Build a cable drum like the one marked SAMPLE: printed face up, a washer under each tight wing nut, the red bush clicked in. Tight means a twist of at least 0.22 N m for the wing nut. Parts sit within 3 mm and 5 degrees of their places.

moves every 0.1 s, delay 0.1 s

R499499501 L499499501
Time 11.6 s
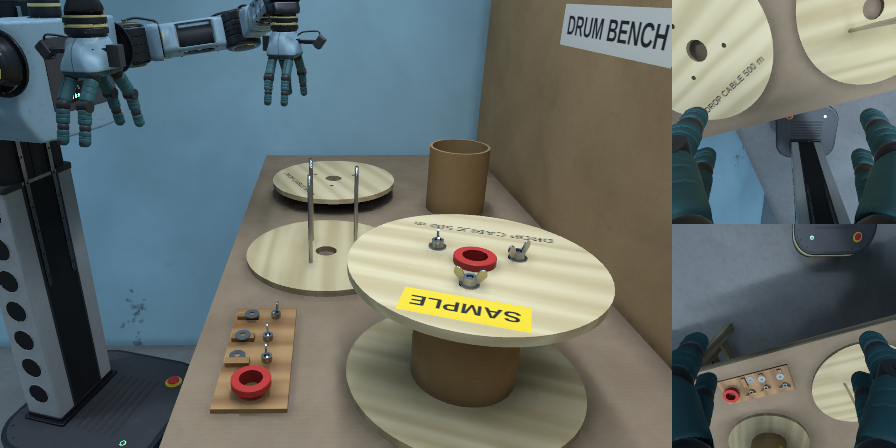C523 R411545456500600500525500597112t519434631i519566631m481566631r481434631e338483431 L472548553500600500475500403112t519566631i519434631m481434631r481566631e437519616

R499498501 L499498501
R499493501e502493500 L499493501e500494499
R499486500e501486500 L499486501e500487499
R499478500e501478500 L499478501e500479499
R499471501e501473501 L498472501e500473499
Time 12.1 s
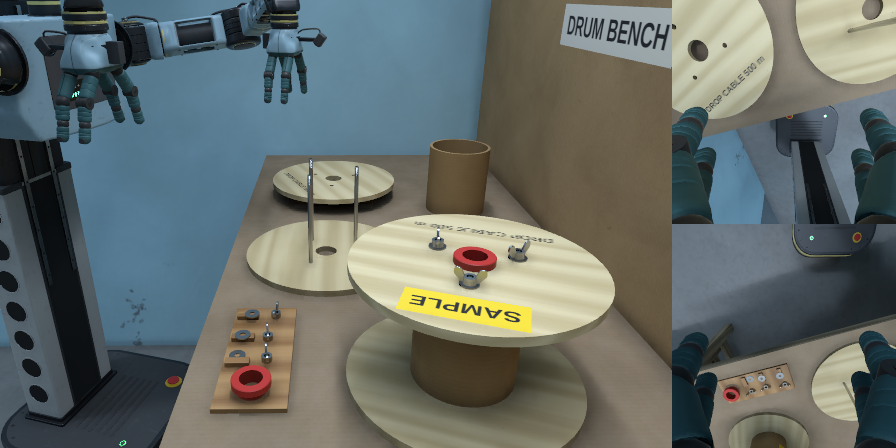C523 R411542456500600500525500597112t519434631i519566631m481566631r481434631e338479431 L472546553500600500475500403112t519566631i519434631m481434631r481566631e437515616

R499466501e501471502 L498467501e500470498
R499469501e501472501 L499469501e500472498
R499471501e501473501 L499471501e500473498
R499474501e501474500 L499474500e500475499
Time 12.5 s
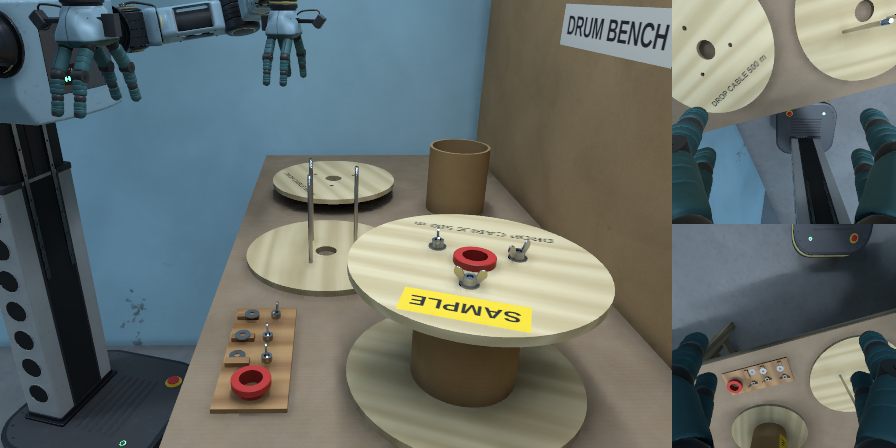C523 R411532456500600500525500597112t519434631i519566631m481566631r481434631e338470431 L472536553500600500475500403112t519566631i519434631m481434631r481566631e437506616

R499474501e501474500 L499474500e500474499
R498475501e501474500 L499474500e500475499
R498474501e501473500 L499473501e500474499
R498473500e501473500 L499473501e500474499
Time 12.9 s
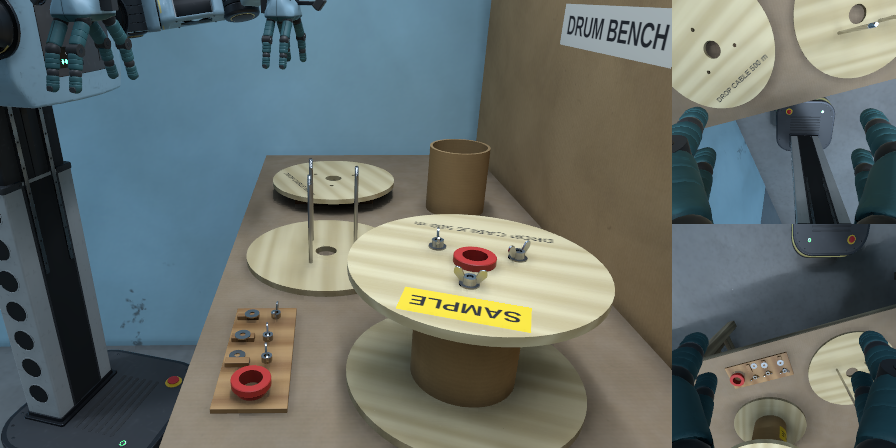C523 R411523456500600500525500597112t519434631i519566631m481566631r481434631e338462431 L472527552500600500475500403112t519566631i519434631m481434631r481566631e437497615

R499473500e502472500 L499473501e500474499
R499472500e502472500 L499473501e500473499
R499471501e502471500 L499472501e500472499
R499471501e502471500 L499471501e500471499
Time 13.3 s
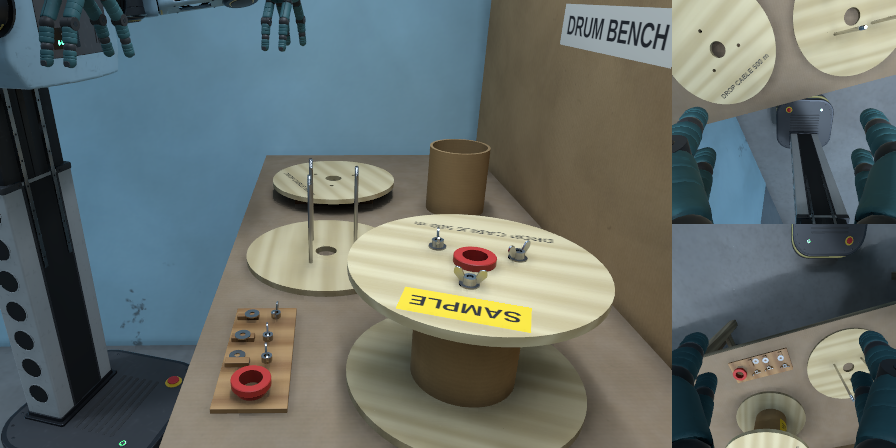C523 R411515456500600500525500597112t519434631i519566631m481566631r481434631e338453431 L472519553500600500475500403112t519566631i519434631m481434631r481566631e437489616

R499472501e502471500 L499472501e500472499
R499476501e502472500 L499476501e500474500
R499482501e502477499 L499483501e500480501
L499490501
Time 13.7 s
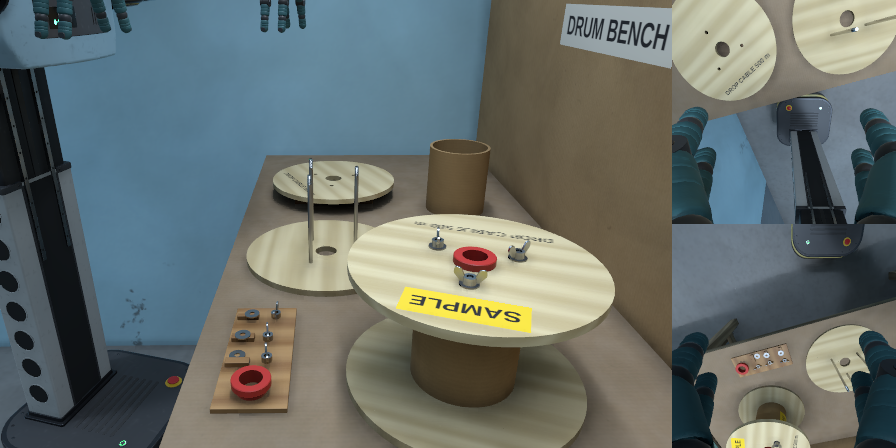C523 R411506456500600500525500597112t519434631i519566631m481566631r481434631e338444431 L472510553500600500475500403112t519566631i519434631m481434631r481566631e437480616

hold
hold
hold
hold
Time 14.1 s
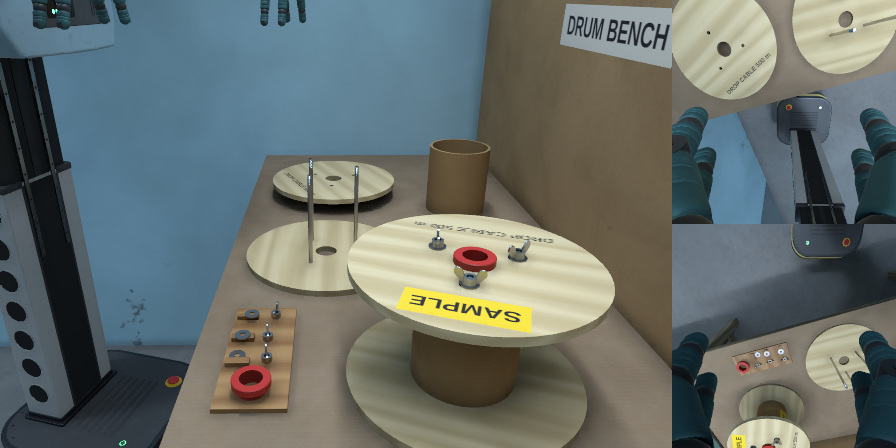C523 R411505456500600500525500597112t519434631i519566631m481566631r481434631e338443431 L472509553500600500475500403112t519566631i519434631m481434631r481566631e437479616

L498499501 B504501500
B511502501
B520504502
B527505503
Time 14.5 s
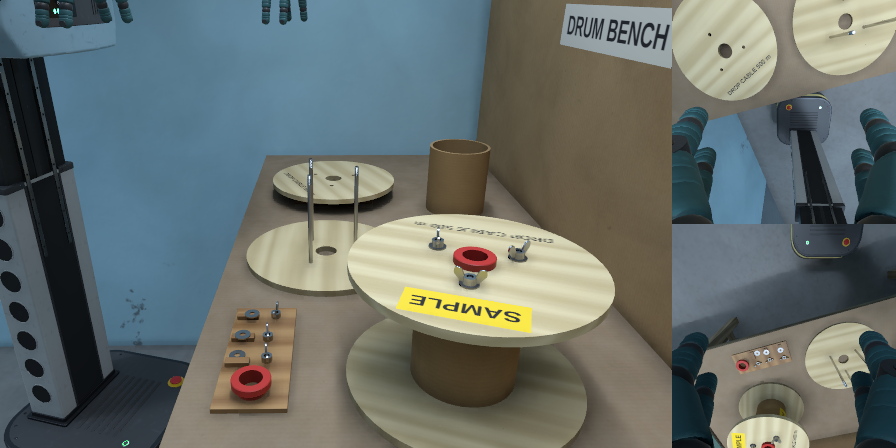C523 R414504456500600500525500597112t519434631i519566631m481566631r481434631e344443430 L475508553500600500475500403112t519566631i519434631m481434631r481566631e441479616

B533506504
B539507505
B544509505
B549510505
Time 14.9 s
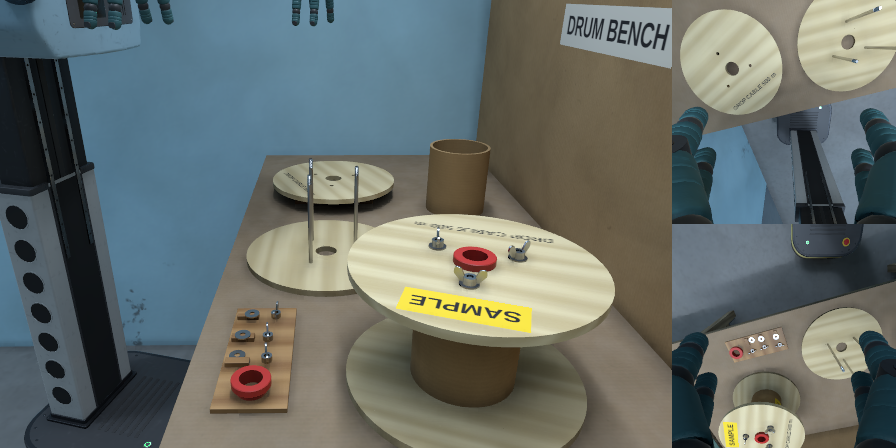C523 R433505455500600500523500597112t519434631i519566631m481566631r481434631e361443429 L493509553500600500477500403112t519566631i519434631m481434631r481566631e457479616

B552510506
B554510506
B555510506
B555511506
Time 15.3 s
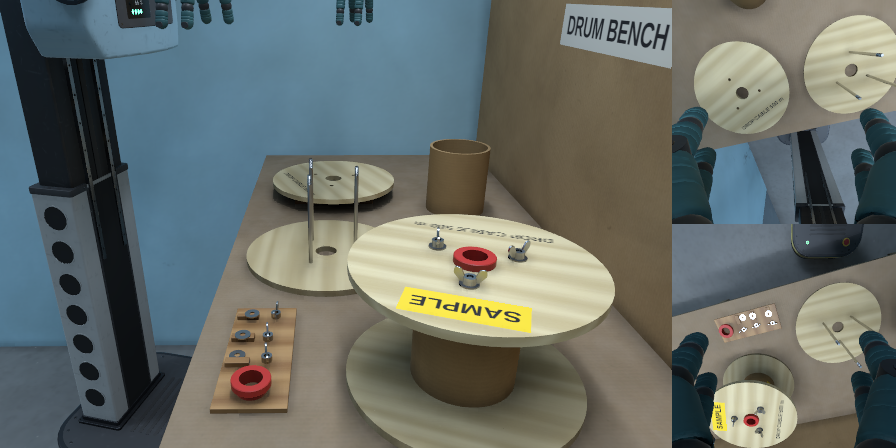C523 R458505456500600500522500598112t519434631i519566631m481566631r481434631e386443428 L516509555500600500478500402112t519566631i519434631m481434631r481566631e479479617

B553510506
B551510506
B547509505
B543508504
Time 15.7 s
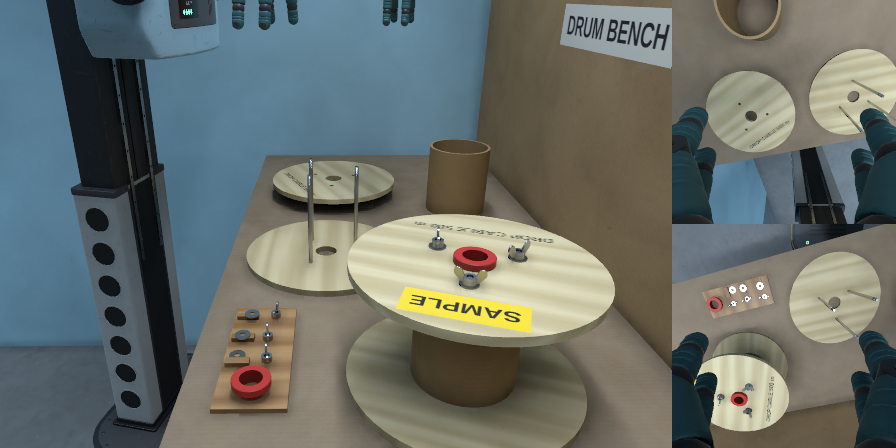C523 R482505457500600500520500598112t519434631i519566631m481566631r481434631e410443428 L538509556500600500480500402112t519566631i519434631m481434631r481566631e499479618

B538507504
B532506504
B525505503
B517503502
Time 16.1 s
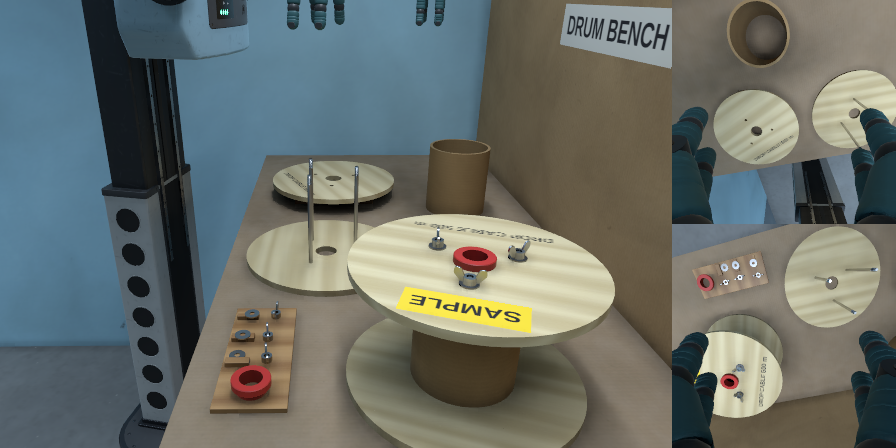C523 R497505457500600500519500598112t519434631i519566631m481566631r481434631e425443428 L552509558500600500481500402112t519566631i519434631m481434631r481566631e513479619

B509502501
hold
hold
hold
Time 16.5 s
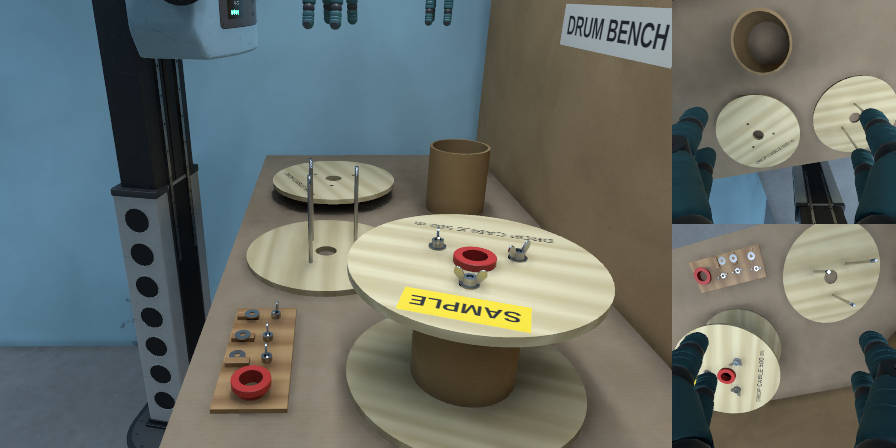C523 R499504458500600500519500598112t519434631i519566631m481566631r481434631e428443428 L554508558500600500481500402112t519566631i519434631m481434631r481566631e515479619

hold
hold
hold
hold
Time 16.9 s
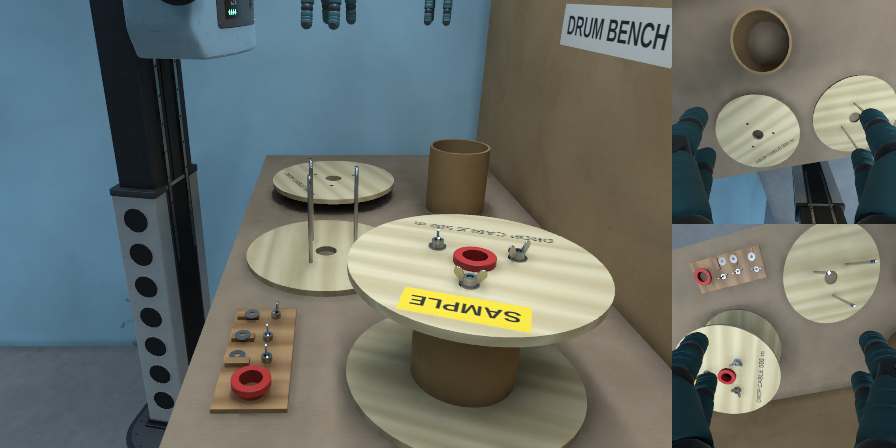C523 R499505457500600500519500598112t519434631i519566631m481566631r481434631e428443428 L554509558500600500481500402112t519566631i519434631m481434631r481566631e515479619

hold
hold
Lt500504498i500496498m500496498r500504498
Lt500513493i500487493m500487493r500513493
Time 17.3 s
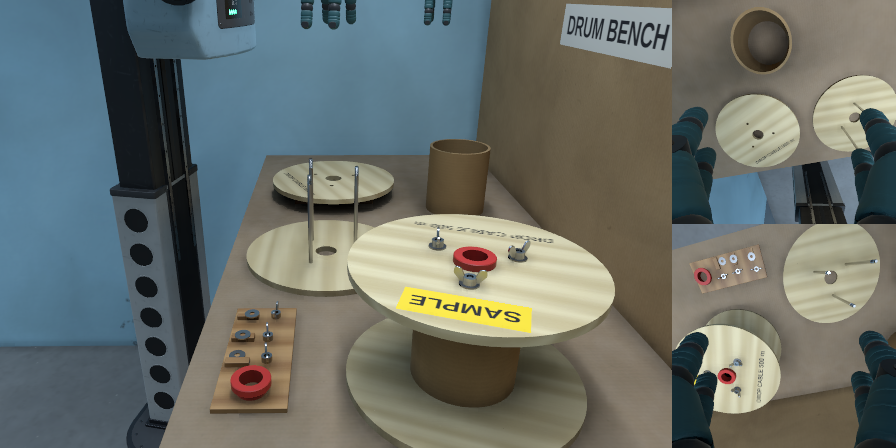C523 R499504457500600500519500598112t519434631i519566631m481566631r481434631e428443428 L554508558500600500481500402112t519567631i519433631m481433631r481567631e515479619

Lt500522487i500478487m500478487r500522487
Lt500523484i500476484m500476484r500524484
hold
hold
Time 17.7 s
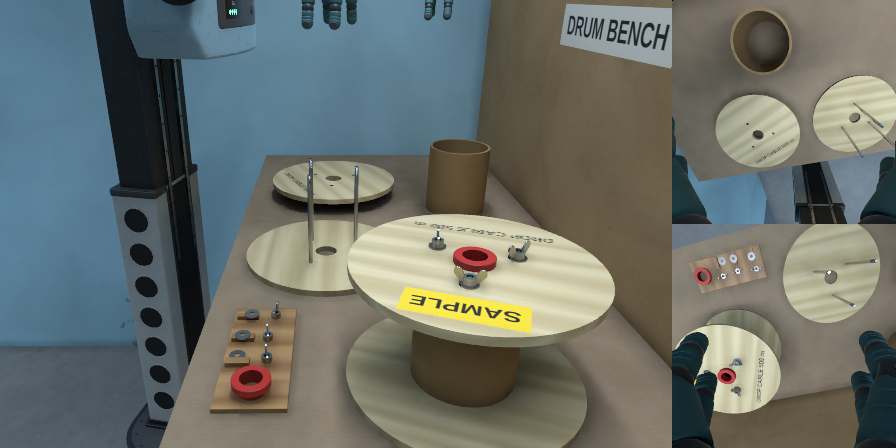C523 R499504457500600500519500598112t519434631i519566631m481566631r481434631e428443428 L554508558500600500481500402112t519592615i519409616m481409616r481591616e515479619

hold
hold
L501506501500499500500t500497502i500504503m500504503r500495503e500499500
L504514503500497500500r500496503e498498504
L508529505500494500500t500489508i500516512m500516512r500484512e498504506
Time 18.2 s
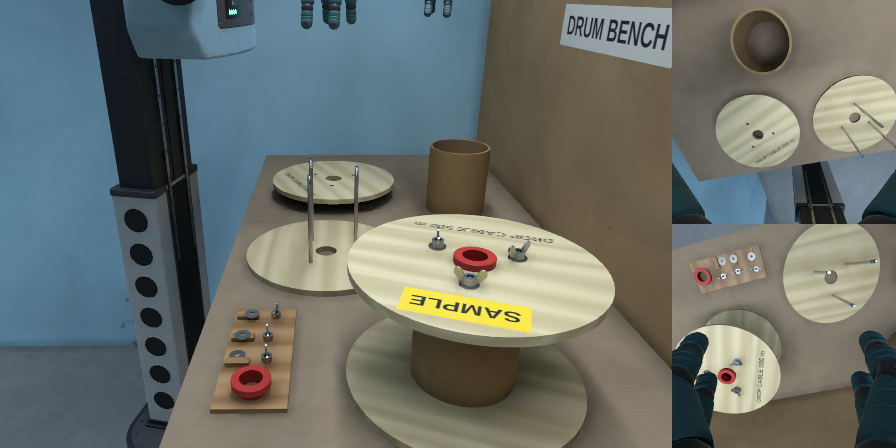C523 R499504457500600500519500598112t519434631i519566631m481566631r481434631e428443428 L554509558500600500482500402112t519590616i519408615m481408615r481592615e515478619

L513543507500491500500t500496503i500504503m500504503r500495504
L517556509500488500500t500502499i500499499m500499499r500501499
L519563510500487500500t500505496
L521567511500486499500
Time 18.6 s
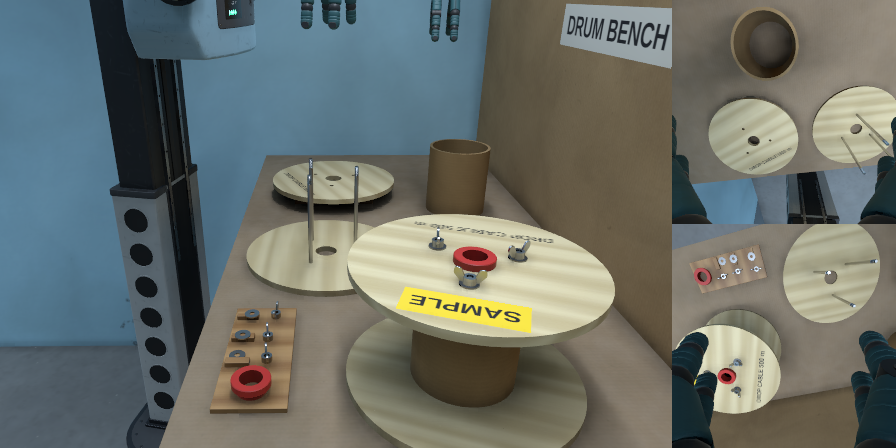C523 R499504457500600500519500598112t519434631i519566631m481566631r481434631e428443428 L559523560499600501492501400112t519587619i519413619m481413619r481586619e515484621

L521569511500486499500
L521570511499485499500
L520569511499485499500
L520568511500486498500
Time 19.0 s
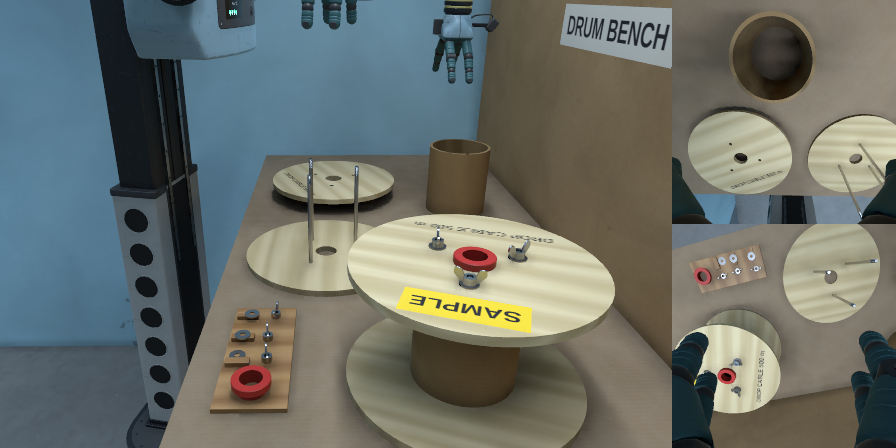C523 R499504457500600500519500598112t519434631i519566631m481566631r481434631e428443428 L566546563499600500508500400112t519588618i519411618m481411618r481589617e515493620

L520566511500487498500
L518558510500488498500
L515549508500490499500
L511535506500492498500
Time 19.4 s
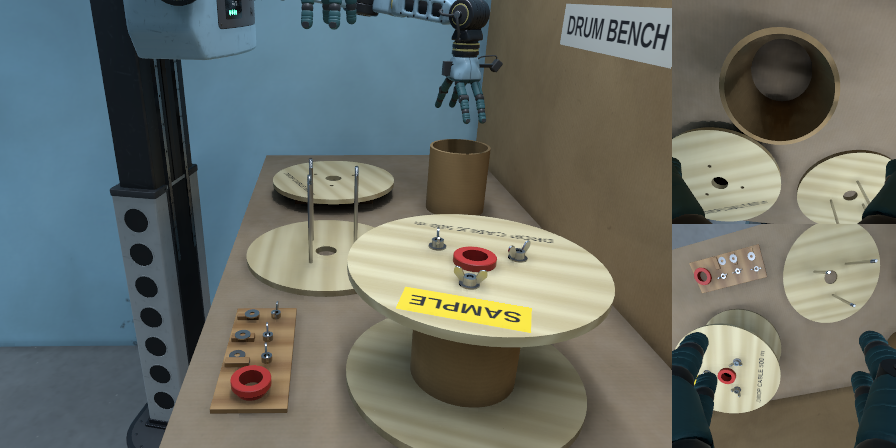C523 R499504457500600500519500598112t519434631i519566631m481566631r481434631e428443428 L573567566499600500522500403112t519588618i519411617m481411617r481589617e515501615

L507523504500495498500
L503513502
L501505501
hold
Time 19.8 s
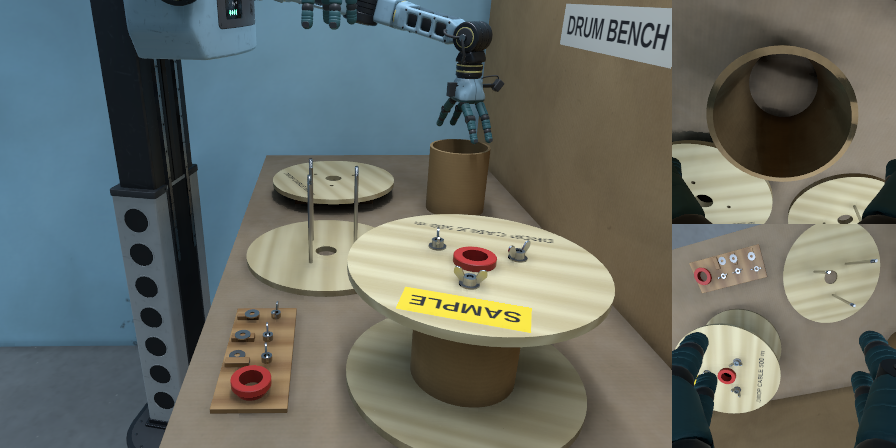C523 R499504457500600500519500598112t519434631i519566631m481566631r481434631e428443428 L575575567500600500528500404112t519588618i519411617m481411617r481589617e515503613

hold
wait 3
L498499501
hold
hold
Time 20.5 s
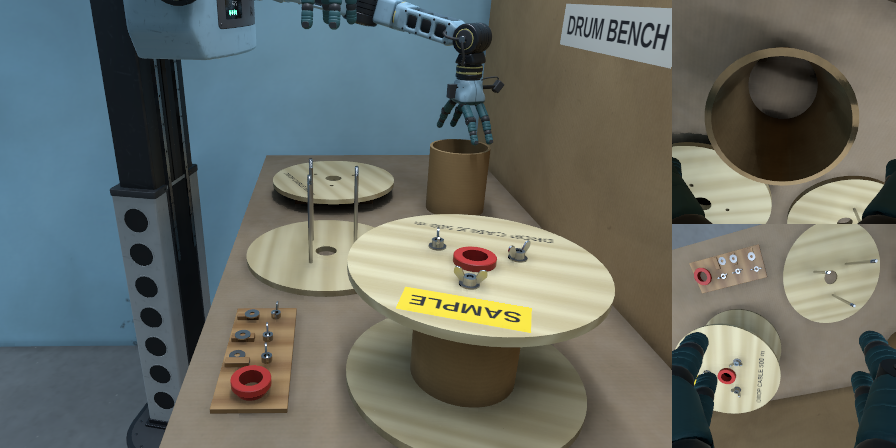C523 R499504457500600500519500598112t519434631i519566631m481566631r481434631e428443428 L575575567500600500528500404112t519588618i519411617m481411617r481589617e515503613

L499499501
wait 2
L497504501
L496510501
L496518501
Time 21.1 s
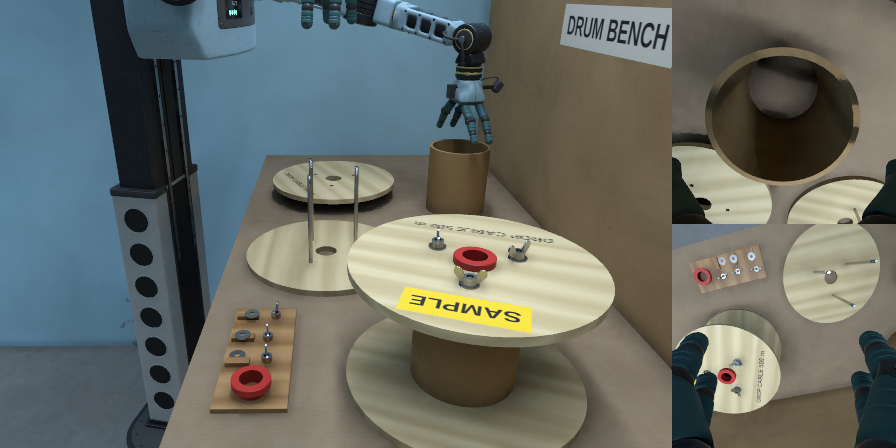C523 R499504457500600500519500598112t519434631i519566631m481566631r481434631e428443428 L575576568500600500528500404112t519588618i519411617m481411617r481589617e515504613

L497522501
L497521501
L498516501
L498510501
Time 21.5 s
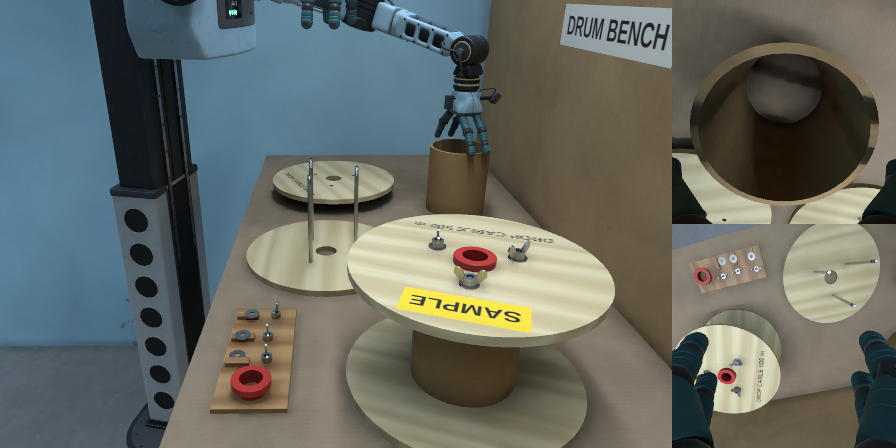C523 R499504457500600500519500598112t519434631i519566631m481566631r481434631e428443428 L574583568500600500528500404112t519588618i519411617m481411617r481589617e515507611

hold
hold
hold
hold
Rt500512500i500488500m500488500r500512500 L499499500t500487508i500511507m500511507r500488507
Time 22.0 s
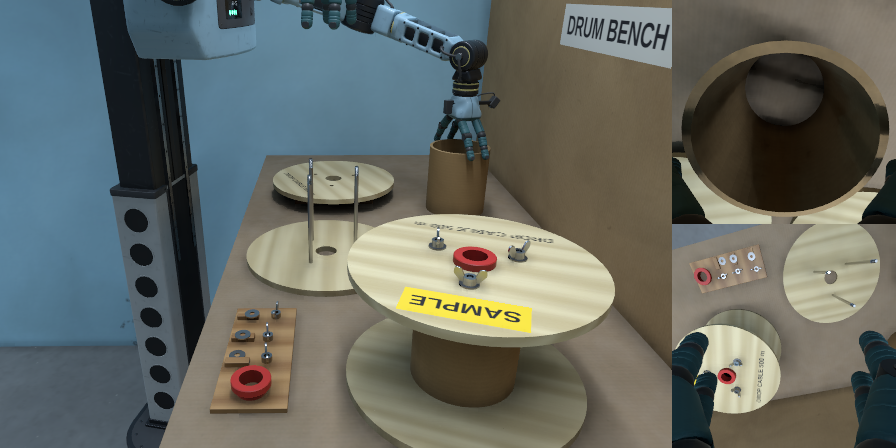C523 R499504457500600500519500598112t519434631i519566631m481566631r481434631e428443428 L574584568500600500528500404112t519588618i519411617m481411617r481589617e514507611

hold
Rt500511499i500489499m500489499r500511499 Lt500489507i500510506m500511506r500489507
Rt500510499i500490499m500490499r500510499 Lt500498501i500508504m500508504r500490506
Rt500512500i500489500m500489500r500511500 Lt500497502i500508504m500507504r500496502
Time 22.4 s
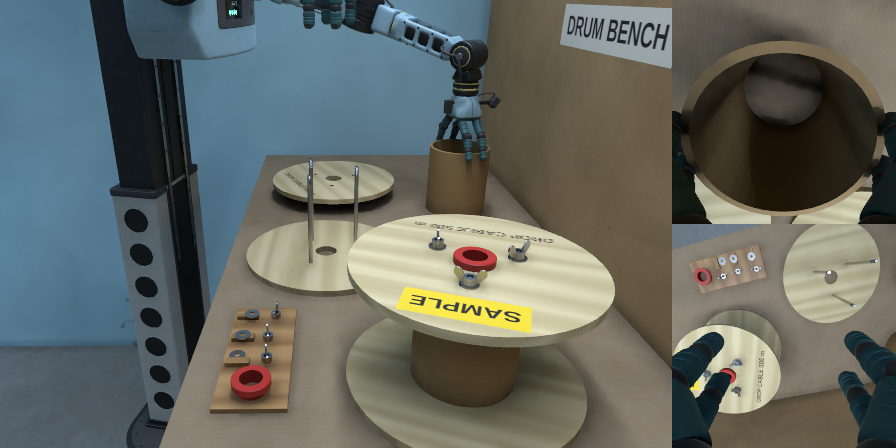C523 R499504457500600500519500598086t519449631i519552631m481552631r481448631e428443428 L574584567500600500528500404112t519578624i519421623m481421623r481578624e515507611

Rt500513500i500488500m500488500r500512500 Lt500491504i500515507m500514507r500489505
Rt500513500i500488500m500488500r500512500 Lt500485506i500522509m500522509r500480508
Rt500512500i500488500m500488500r500512500 Lt500484507i500524509m500524509r500477509
Rt500511500i500488500m500488500r500512500 Li500524509
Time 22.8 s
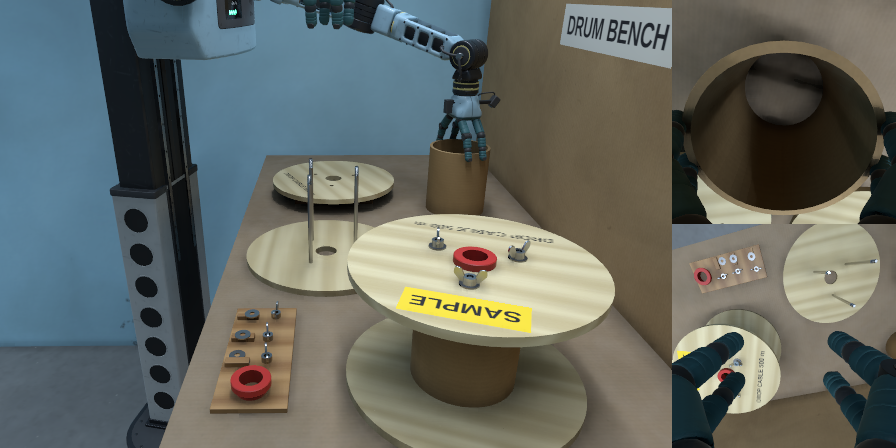C523 R499504457500600500519500598056t519466631i519538631m481538631r481462631e428443428 L574584567500600500528500404112t519576625i519423624m481423625r481577624e515507611

Rt500505500i500489500m500489500r500511500 Lt500485506
Rt500504500i500495500m500495500r500505500
Rt500501500
Rt500506499i500493499m500493499r500507499
Rt500501500i500499500m500499500r500501500
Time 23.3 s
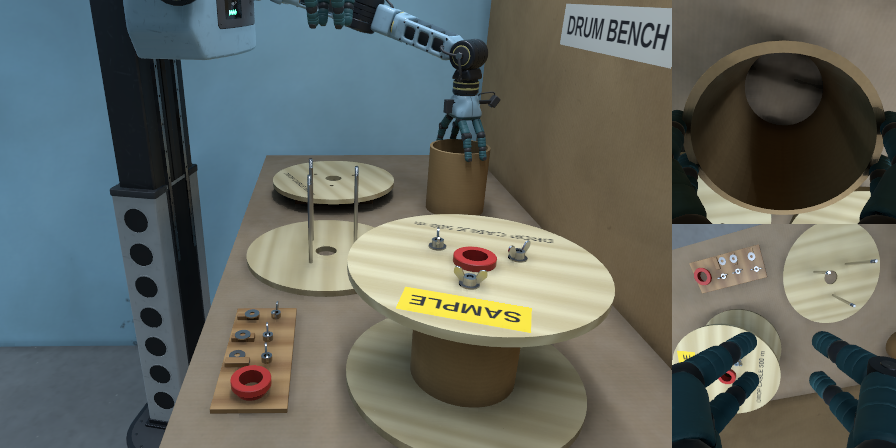C523 R499504457500600500519500598041t519472631i519529631m481529631r481471631e428443428 L574584567500600500528500404112t519576625i519423624m481423625r481577624e515507611

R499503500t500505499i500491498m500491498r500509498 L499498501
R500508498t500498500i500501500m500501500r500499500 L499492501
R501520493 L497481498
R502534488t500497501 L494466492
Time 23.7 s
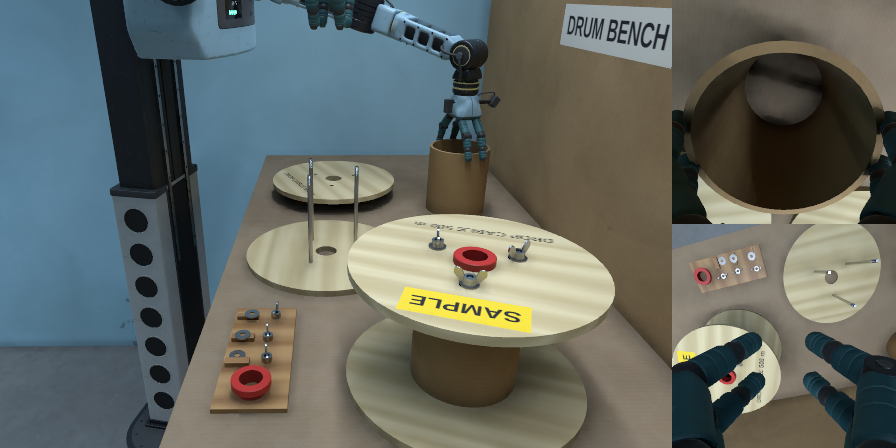C523 R499506457500600500519500598034t519475630i519524630m481524630r481476630e429444427 L574583568500600500528500404112t519576625i519423624m481423625r481577625e515506612

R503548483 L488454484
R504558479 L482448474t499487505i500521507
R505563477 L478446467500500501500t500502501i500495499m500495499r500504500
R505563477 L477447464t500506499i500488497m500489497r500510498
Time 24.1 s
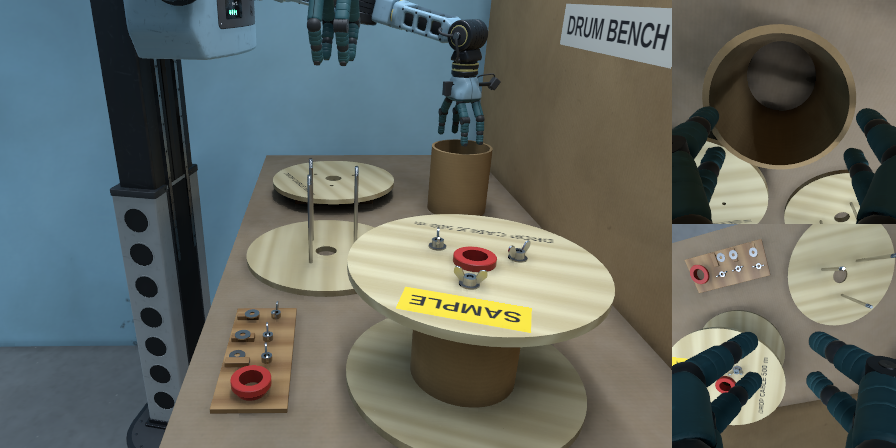C523 R501521451499600501519500598038t519473631i519527631m481527631r481473631e432448424 L571569562501600500528500404101t519562631i519444633m481444633r481558632e516500614

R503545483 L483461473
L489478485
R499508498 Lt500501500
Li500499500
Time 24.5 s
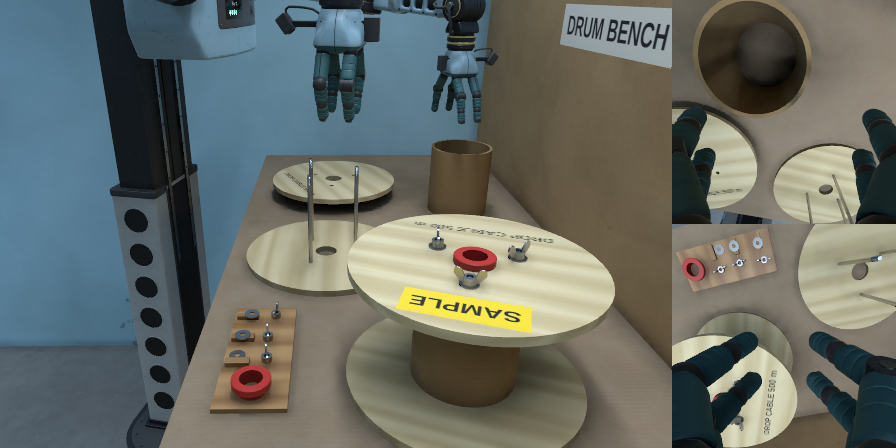C523 R502536446499600501519500598038t519473631i519527631m481527631r481473631e435451423 L566557553500600500528500404112t519568630i519432630m481433630r481567630e517497613

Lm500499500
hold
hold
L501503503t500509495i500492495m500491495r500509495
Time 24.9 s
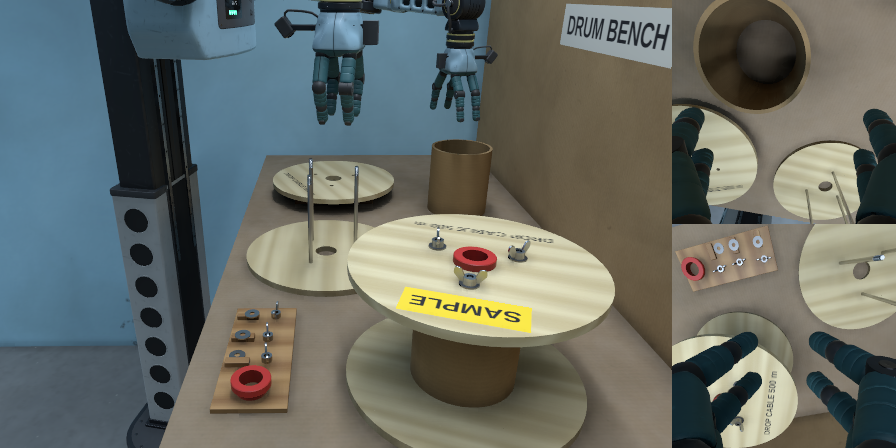C523 R502536446500600500519500598038t519473631i519527631m481527631r481473631e435451423 L566557554500600500528500404112t519568630i519432630m481432630r481568630e517496612

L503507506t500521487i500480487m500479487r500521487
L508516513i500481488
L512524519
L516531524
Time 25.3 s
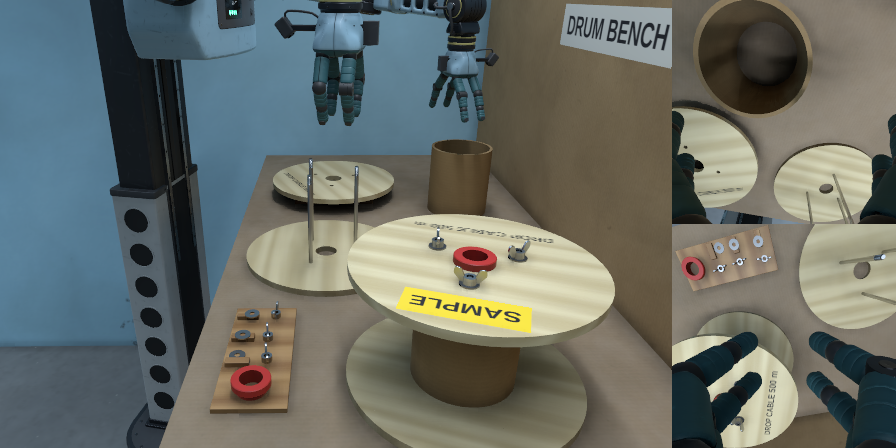C523 R502536446500600500519500598038t519473631i519527631m481527631r481473631e435451423 L568560555500600500528500404112t519587618i519415620m481414619r481585620e516498613

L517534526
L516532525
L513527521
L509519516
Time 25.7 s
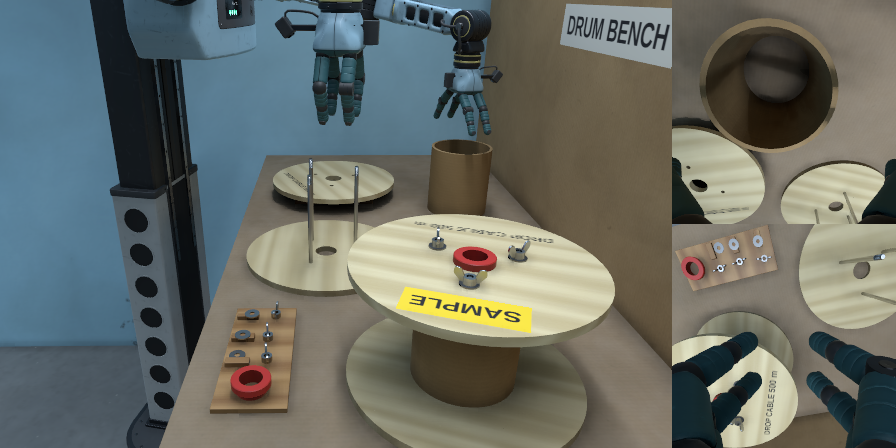C523 R502536446500600500519500598038t519473631i519527631m481527631r481473631e435451423 L573570563499600500528500404112t519589617i519411617m481412617r481588618e516502612

L506512510
L503506506
hold
hold
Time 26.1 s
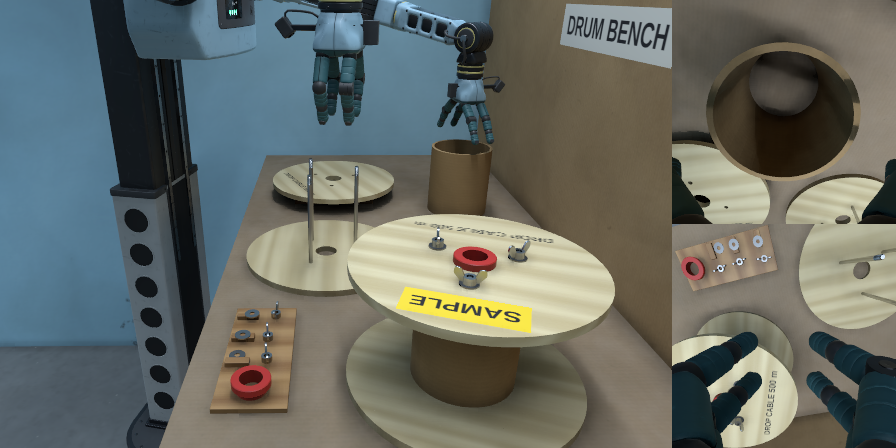C523 R502536446500600500519500598038t519473631i519527631m481527631r481473631e435451423 L576575567500600500528500404112t519589617i519411617m481412617r481588618e515503612

hold
L498505500
L498510500
L498518500
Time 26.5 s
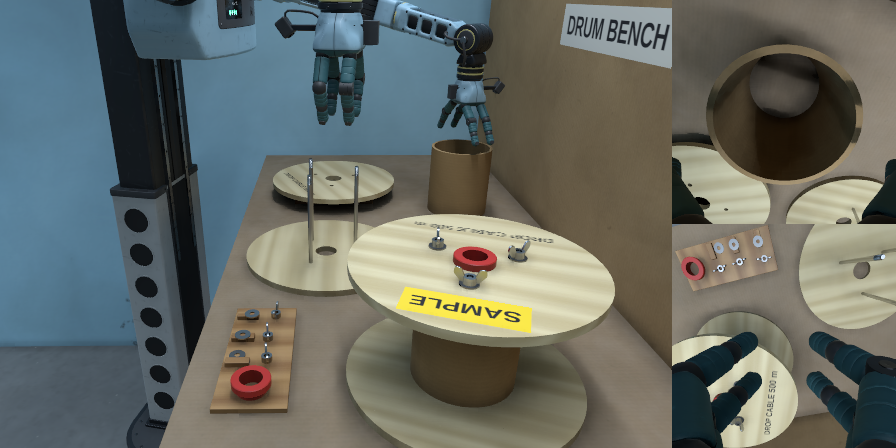C523 R502536446500600500519500598038t519473631i519527631m481527631r481473631e435451423 L576576567500600500528500404112t519589617i519411617m481412617r481588617e515504611

L498522500
L498521501
L498516501
L498509501
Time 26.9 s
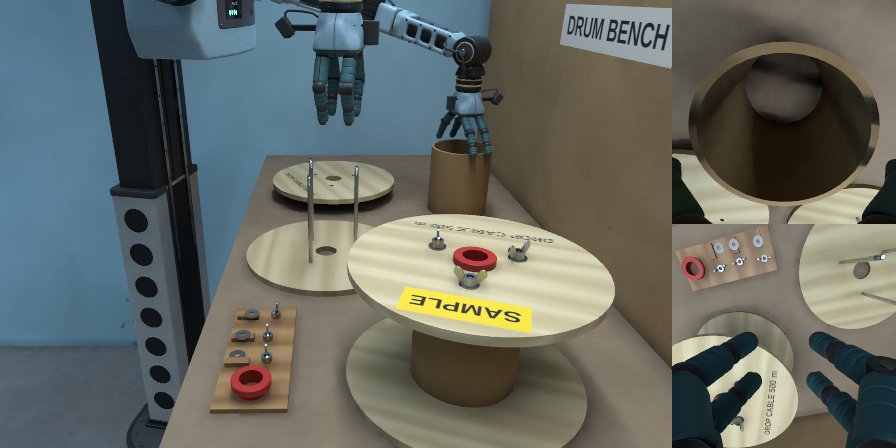C523 R502536446500600500519500598038t519473631i519527631m481527631r481473631e435451423 L575583566500600500528500404112t519589617i519411617m481412617r481588617e515507609

L499504501
L499501501
hold
hold
Lt500488508i500512508m500513508r500488508
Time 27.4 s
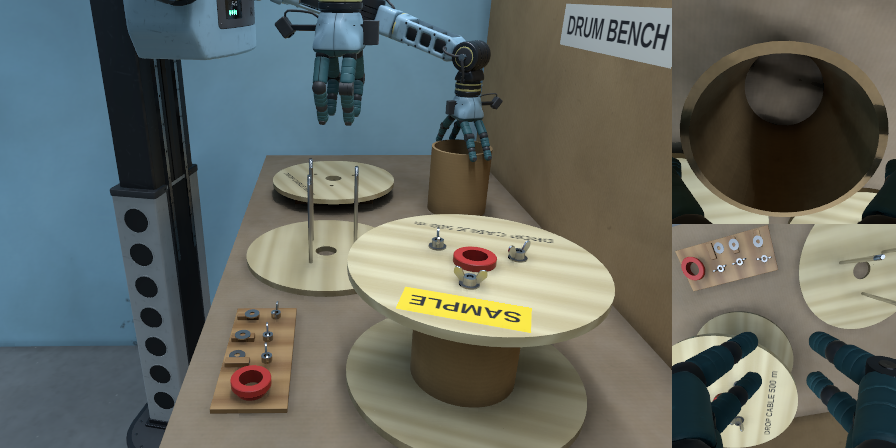C523 R502536446500600500519500598038t519473631i519527631m481527631r481473631e435451423 L575584566500600500528500404112t519589617i519411617m481412617r481588617e515507609

hold
Lt500489506i500511506m500512507r500489506
Li500507504m500508505r500493504
Lt500490505i500502500m500511505r500498500
Lt500485507i500510504m500519508r500491504
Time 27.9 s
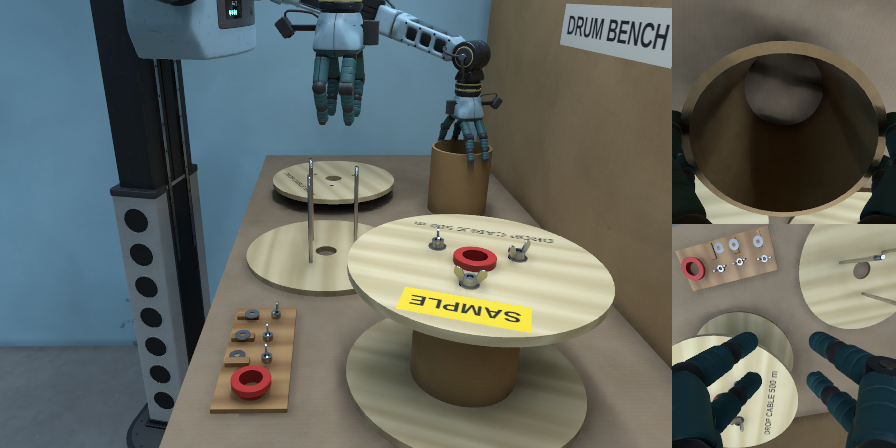C523 R502536446500600500519500598038t519473631i519527631m481527631r481473631e435451423 L575584566500600500528500404112t519577624i519421623m481422624r481579623e515507609

Lt500481508i500518507m500526510r500483507
hold
L499497501
L499492501
L497480498
L494466493
